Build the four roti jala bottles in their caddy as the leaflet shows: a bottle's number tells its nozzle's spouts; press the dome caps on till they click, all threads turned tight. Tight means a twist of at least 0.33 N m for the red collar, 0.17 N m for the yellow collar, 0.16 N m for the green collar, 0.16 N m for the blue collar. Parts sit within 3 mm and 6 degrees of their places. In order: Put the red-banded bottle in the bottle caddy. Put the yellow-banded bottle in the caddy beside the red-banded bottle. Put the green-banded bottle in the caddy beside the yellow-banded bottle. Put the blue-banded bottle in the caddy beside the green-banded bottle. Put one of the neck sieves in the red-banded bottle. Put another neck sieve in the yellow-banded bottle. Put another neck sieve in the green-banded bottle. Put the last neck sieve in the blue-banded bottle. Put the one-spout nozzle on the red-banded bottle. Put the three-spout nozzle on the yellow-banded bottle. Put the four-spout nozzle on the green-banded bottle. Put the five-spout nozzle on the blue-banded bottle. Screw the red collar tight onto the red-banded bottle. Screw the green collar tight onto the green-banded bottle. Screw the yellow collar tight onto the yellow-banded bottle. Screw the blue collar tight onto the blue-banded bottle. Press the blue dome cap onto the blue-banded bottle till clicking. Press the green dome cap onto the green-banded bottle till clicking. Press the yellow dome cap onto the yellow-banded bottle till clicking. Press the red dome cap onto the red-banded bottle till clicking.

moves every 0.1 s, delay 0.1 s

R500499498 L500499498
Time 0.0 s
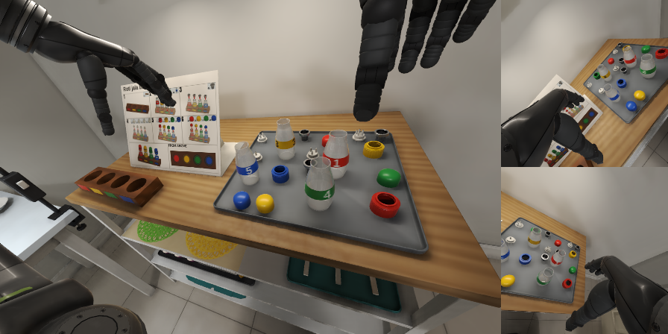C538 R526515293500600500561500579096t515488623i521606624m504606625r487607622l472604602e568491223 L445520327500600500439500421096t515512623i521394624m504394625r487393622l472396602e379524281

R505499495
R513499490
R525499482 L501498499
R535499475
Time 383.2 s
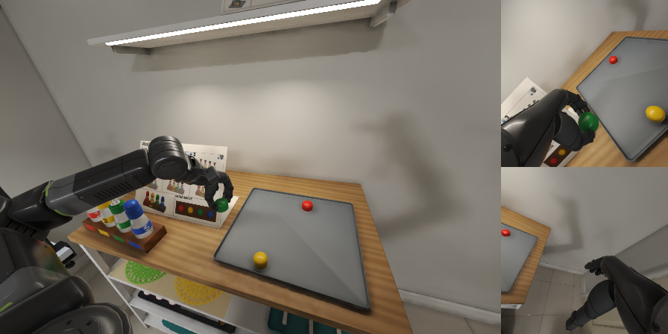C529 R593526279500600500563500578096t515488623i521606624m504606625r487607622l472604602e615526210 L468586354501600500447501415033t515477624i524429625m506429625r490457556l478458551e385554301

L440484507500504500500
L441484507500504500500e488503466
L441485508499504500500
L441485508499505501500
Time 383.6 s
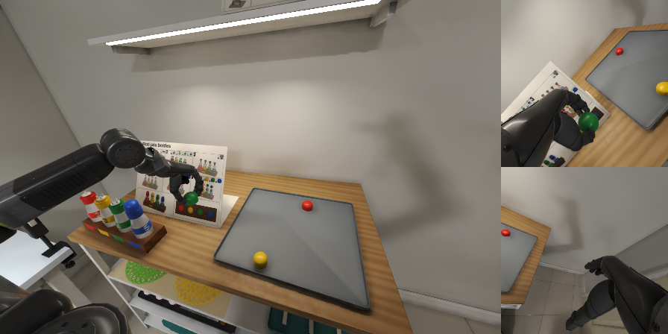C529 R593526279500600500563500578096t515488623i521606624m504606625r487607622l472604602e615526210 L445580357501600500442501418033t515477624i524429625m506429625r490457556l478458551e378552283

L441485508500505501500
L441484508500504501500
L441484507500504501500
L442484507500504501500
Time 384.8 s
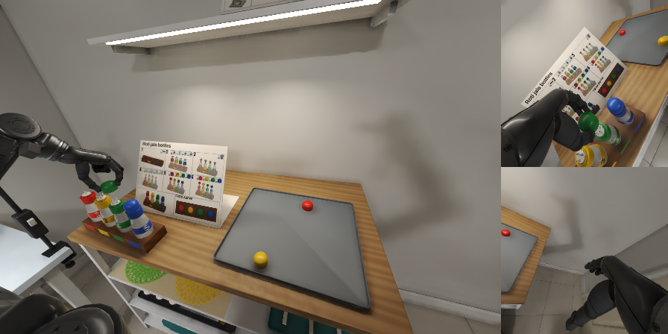C529 R594526279500600500563500578096t515488623i521606624m504606625r487607622l472604602e615526210 L381573365501600500430501429033t515477624i524429625m506429625r490457556l478458551e377554281

hold
hold
L501499499
hold
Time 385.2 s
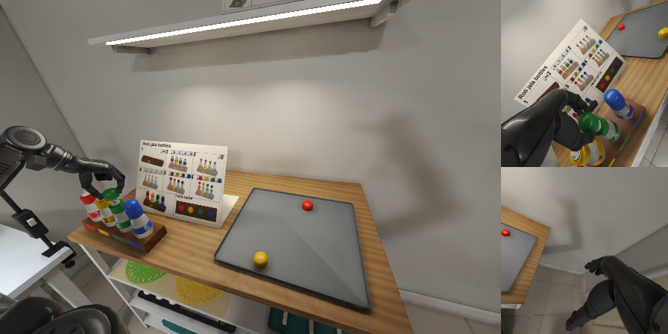C529 R594526278500600500563500578096t515488623i521606624m504606625r487607622l472604602e615526210 L380579365501600500430500429033t515477624i524429625m506429625r490457556l478458551e377556280

L501500500499500501500
L504503503495500506500
L508508505490500511500
L509512506487500514500
L508512506487500513500
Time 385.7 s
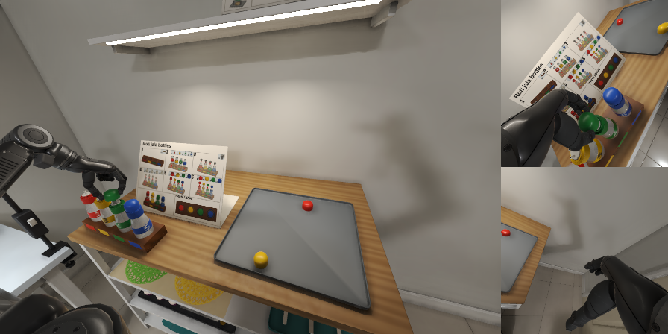C529 R594526278500600500563500578096t515488623i521606624m504606625r487607622l472604602e615526210 L380581366494600494430492429033t515477624i524429625m506429625r490457556l478458551e378554282

L504509503491500509500
L502505500
L498501496
L496499494501500499500
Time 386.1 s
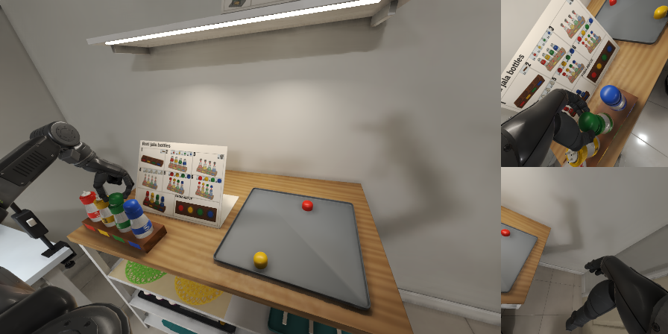C529 R594526278500600500563500578096t515488623i521606624m504606625r487607622l472604602e615526209 L381585367482597481432474431033t515477624i524429625m506429625r490457556l478458551e379551288

L495499494504500496500
L496500496507500493500
L497502496510500490500
L498502496512500489500
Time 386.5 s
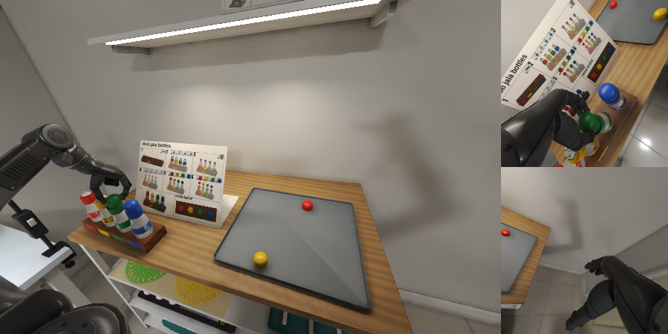C529 R594526278500600500563500578096t515488623i521606624m504606625r487607622l472604602e615526210 L380585365486598486431480430033t515477624i524429625m506429625r490457556l478458551e378552284

L499504498510500490500
L501504500507500493500
L502503501
L502502500501500499500
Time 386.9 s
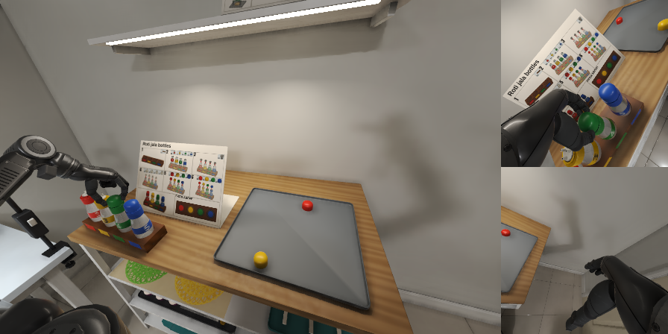C529 R593526279500600500563500578096t515488623i521606624m504606625r487607622l472604602e615526210 L380586365499600499430499428033t515477624i524429625m506429625r490457556l478458551e376556279

hold
hold
hold
L501506500
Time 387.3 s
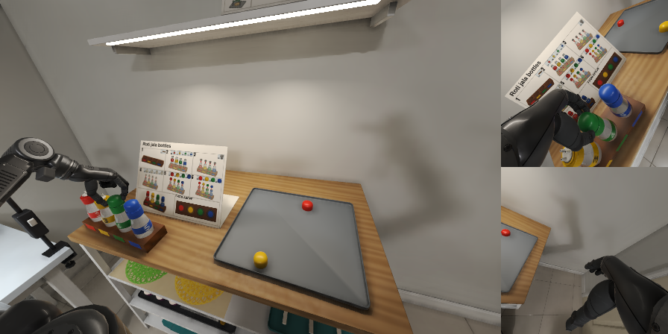C529 R593526279500600500563500578096t515488623i521606624m504606625r487607622l472604602e615526210 L380586366500600500430500428033t515477624i524429625m506429625r490457556l478458551e376557278

L501510500
L501512500
L501514500
L500514501
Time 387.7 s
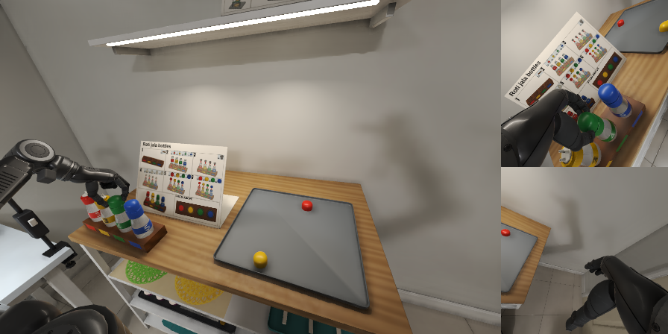C529 R593526279500600500563500578096t515488623i521606624m504606625r487607622l472604602e615526211 L380587366500600501430501428033t515477624i524430625m506430624r490457556l478458551e376558279

L500513501
L499506501
L499499501
L500494501
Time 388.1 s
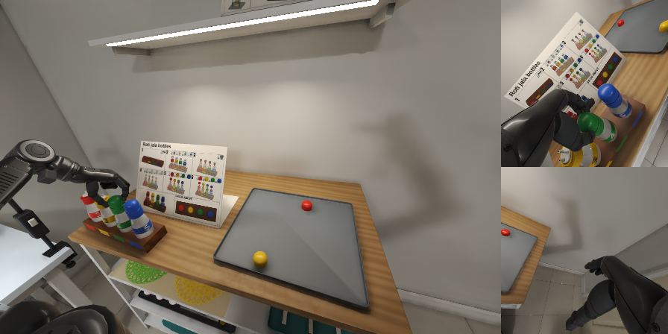C529 R593526279500600500563500578096t515488623i521606624m504606625r487607622l472604602e615526211 L380587366500600501430501428033t515478624i524430625m506430624r490457556l478458551e375558279

L501490500
L502490499
L502492499
hold
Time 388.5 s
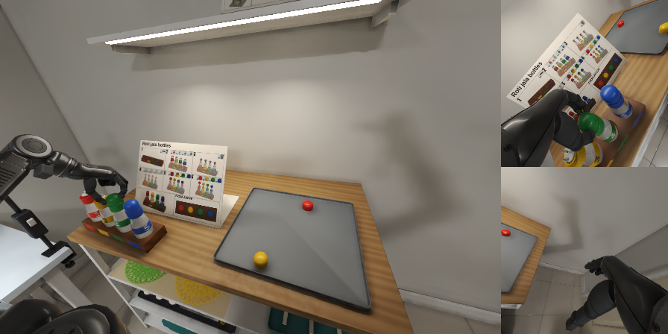C529 R593526278500600500563500578096t515488623i521606624m504606625r487607622l472604602e615526210 L380585365500600500430500428033t515478624i524430625m506430625r490457556l478458551e376556278

L501498500
hold
hold
hold
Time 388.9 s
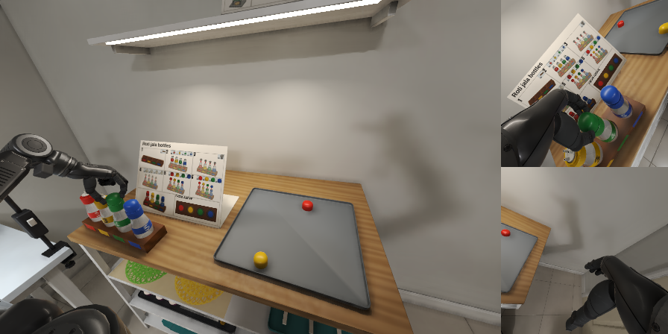C529 R594526278500600500563500578096t515488623i521606624m504606625r487607622l472604602e615526210 L380584365500600500430500428033t515478624i524430625m506430625r490457556l478458551e376556278

L503499500
hold
hold
hold
hold
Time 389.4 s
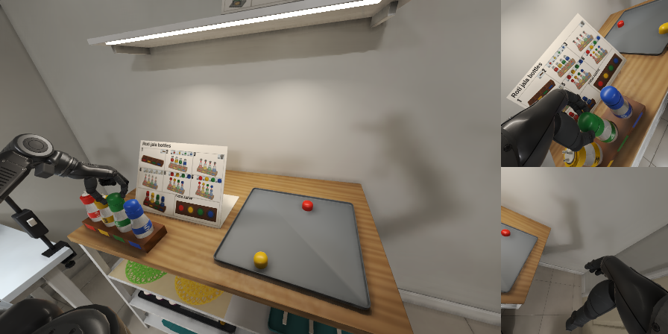C529 R594526278500600500563500578096t515488623i521606624m504606625r487607622l472604602e615526210 L380585365500600500430500428033t515478624i524430625m506430625r490457556l478458551e376556278

L501502500
L502506501
L502507500
L501505500t502475493i499512497m500512496
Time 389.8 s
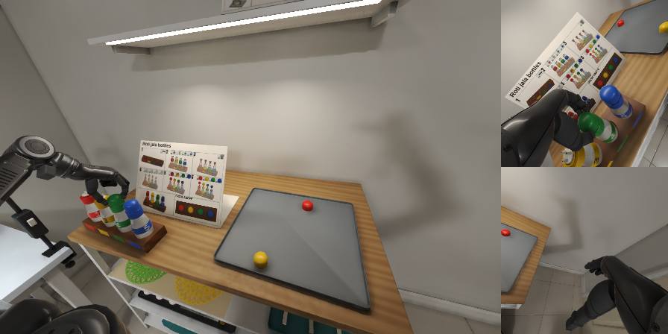C529 R594526278500600500563500578096t515488623i521606624m504606625r487607622l472604602e615526210 L381586366500600500430500428033t515478624i524430625m506430625r490457556l478458551e376557278

Lt501491498i499504499m500504499
L501501500t500501500i500499500m500499500
Lt500501500i500498500m500499500
L501500500t500501500i500498500m500498500
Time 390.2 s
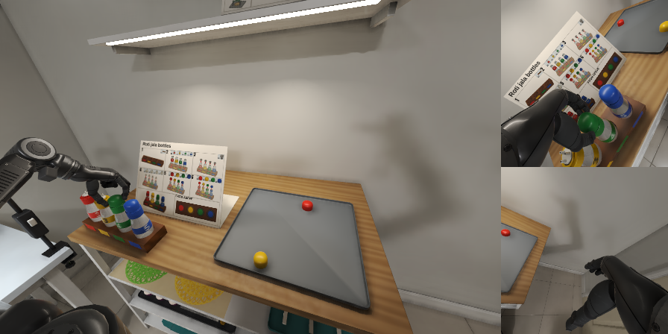C529 R593526279500600500563500578096t515488623i521606624m504606625r487607622l472604602e615526210 L380587366500600500430500428036t515480624i524429625m506429625r490457556l478458551e376557278

Lt500501500i500498500m500498500
L501497499t500506500i500495500m500494500r500501501l500501501
L501487499t500509500i500492500m500491500r500500503l500500503
L503476499500501500500t500502500i500498500m500497500r500502505l501502505
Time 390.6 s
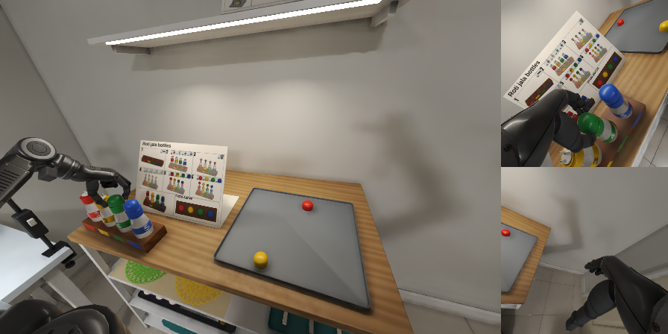C529 R594526278500600500563500578096t515488623i521606624m504606625r487607622l472604602e615526210 L380587366500600500430500428045t515484624i524424625m506424625r490457557l478459552e376557278

L513465497500503500500t500504500i500495500m500495500r500501503l500501503e502495508
L525463493500507500500t500502500m500498500r500503504l501502503e502496507
L541475488500511500500r500502504l501501503
L553492485500515500500
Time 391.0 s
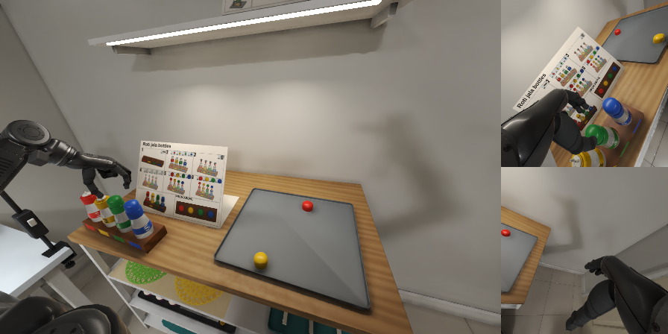C529 R594526279500600500563500578096t515488623i521606624m504606625r487607622l472604602e615526210 L386575364500600500426500433055t514488624i524418625m506418625r490460562l479461557e377555280

L560503483500516500500r500500502l500500502
L561505482500517500500r500500502
L561505482500517500500l500500501
L562505482500518499500r500499501
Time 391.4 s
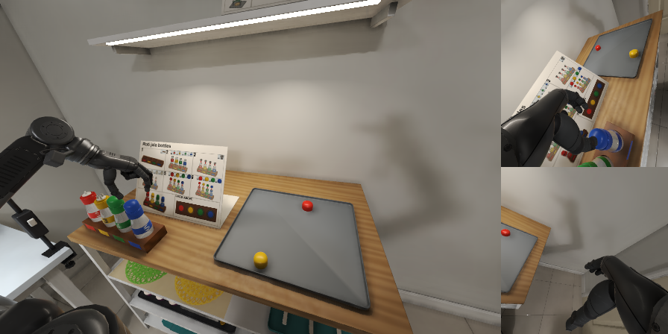C529 R594526279500600500563500578096t515488623i521606624m504606625r487607622l472604602e615526210 L408575358499600500414499449056t514489624i524418625m506418625r490460565l479461559e376556279

L562505482500517499500
L561505482499517499500
L561506482499517500500
L561506482500517499500e508503523
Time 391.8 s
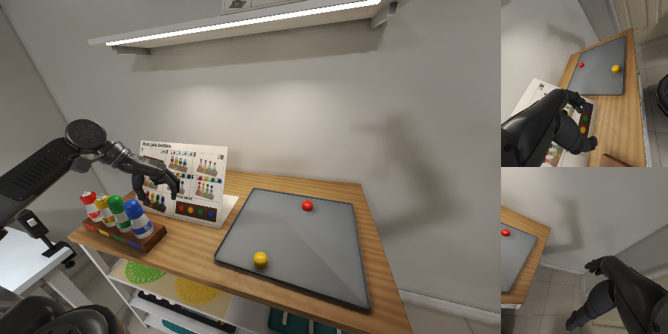C529 R594526279500600500563500578096t515488623i521606624m504606625r487607622l472604602e615526210 L431578352499600500404500470056t514489624i524418625m506418625r490460566l479461560e377557282

L560505482500517499500
L561504482500517499500
L561504483500517500500
L561505482500517500500
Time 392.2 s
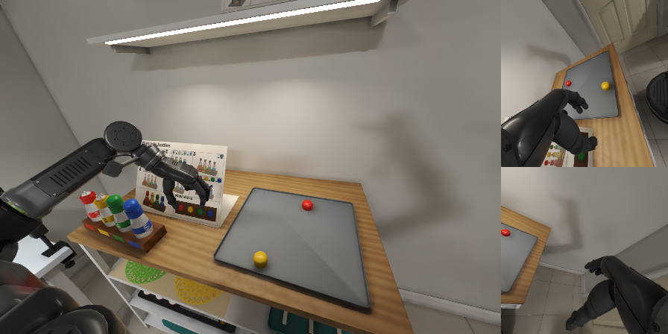C529 R593525278500600500563500578096t515488623i521606624m504606625r487607622l472604602e615526210 L454579345500600500400500493056t514489624i524418625m506418625r490460566l479461560e380557292

L560505482500517499500
L560506482500517499500
L559511482500516499500
L557517483500515500500
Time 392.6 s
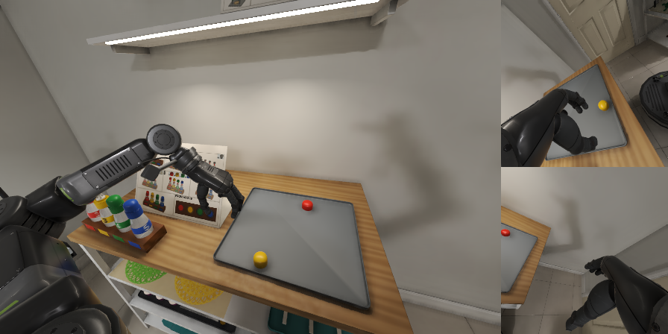C529 R593525278500600500563500578096t515488623i521606624m504606625r487607622l472604602e615526210 L476582339500600500401500515056t514489624i524418625m506418625r490460566l479461560e389557307

L551528484500514500500
L543538487500512500500
L530548490500509499500
L519550493500505499500
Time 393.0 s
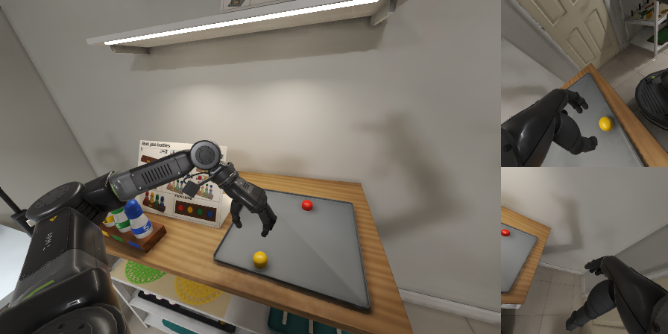C529 R593526279500600500563500578096t515488623i521606624m504606625r487607622l472604602e614526210 L495594334499600500405499532056t514489624i524418625m506418625r490460566l479461560e400559320

L508543496
L503531498501501499500
L500516499
L500506499
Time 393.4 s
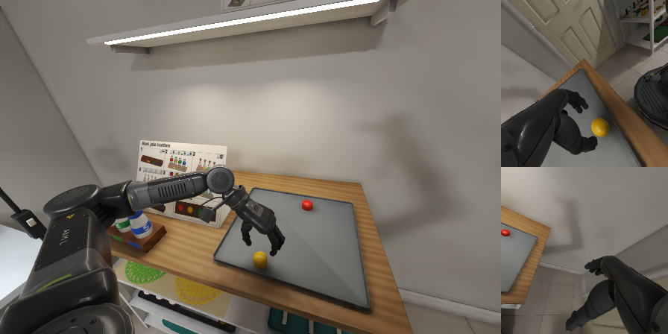C529 R593526279500600500563500578096t515488623i521606624m504606625r487607622l472604602e615526210 L499610332500600500407500536056t514489624i524418625m506418625r490460566l479461560e403562323

hold
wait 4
L499498498
hold
hold
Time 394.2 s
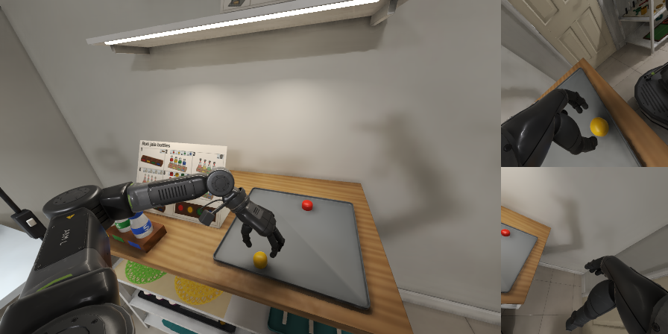C529 R593526279500600500563500578096t515488623i521606624m504606625r487607622l472604602e615526210 L498610332500600500407500536056t514489624i524418625m506418625r490460566l479461560e403563322

hold
L499506498500500501500
L497513497
L497519497
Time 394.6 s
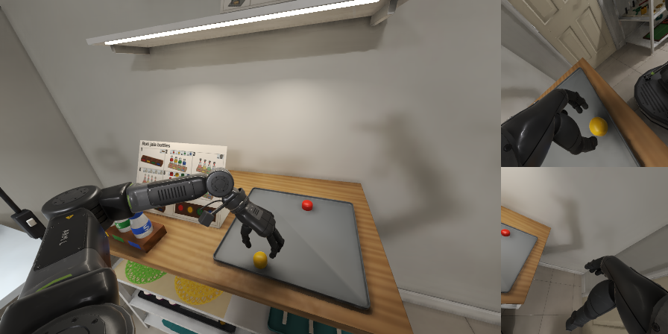C529 R593526279500600500563500578096t515488623i521606624m504606625r487607622l472604602e615526210 L498612332500600500407500536056t514489624i524418625m506418625r490460566l479461560e403563322

L498520498e498499499
L500519499
L501516499
L501510499
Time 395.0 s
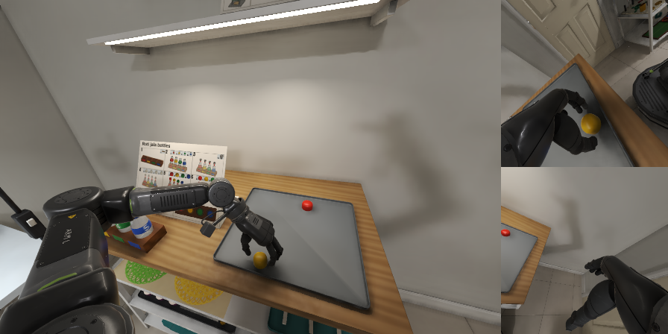C529 R593526279500600500563500578096t515488623i521606624m504606625r487607622l472604602e615526210 L497619332500600500407499536056t514489624i524418625m506418625r490460566l479461560e403563322

L500504499
hold
Lt501497500i500503500m500502500
Lt501491500i500509500m500508500
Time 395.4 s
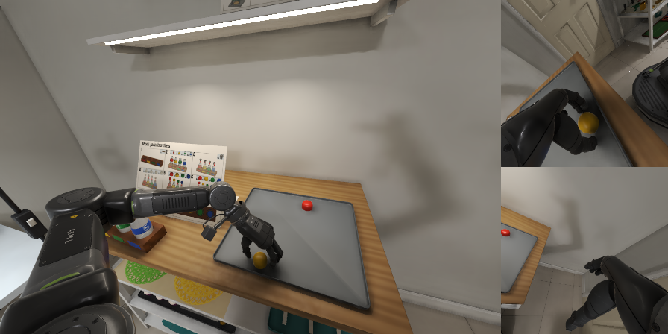C529 R593526279500600500563500578096t515488623i521606624m504606625r487607622l472604602e615526210 L497622332500600500407500536056t514489624i524418625m506418625r490460566l479461560e403563322

Lt500488500i500512500m500511500
Lt500489500i500512500m501511500
Lt500490500i499512500m501511500
Lt501496499i499501500m500501500
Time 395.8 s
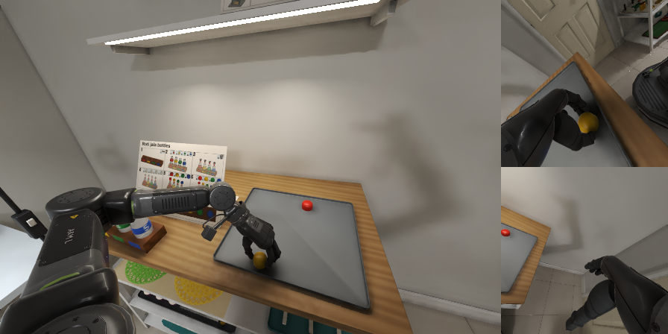C529 R593526279500600500563500578096t515488623i521606624m504606625r487607622l472604602e615526210 L497622332500600500407500536036t515480625i525430626m506429625r490460566l479461560e403563322

Lt502482495i498505498m499505497r500500498l500499498
Lt503469490i498511496m499510495r500500497l501500497
Lt503469490i498515496m500514495r500500497l501500497
Lt503469490i498518495m500517494r500500497l501499498
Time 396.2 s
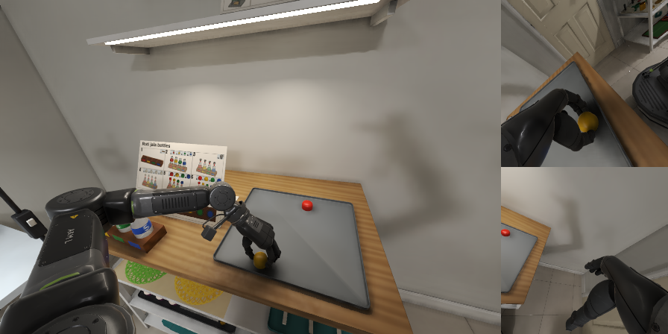C529 R593526279500600500563500578096t515488623i521606624m504606625r487607622l472604602e615526210 L497622332500600500407500536033t516477624i524429625m506428625r490460564l479461557e403563322

Lr500500497l501500498
Lr500500497l500500498
Lr500500497l500500498
hold
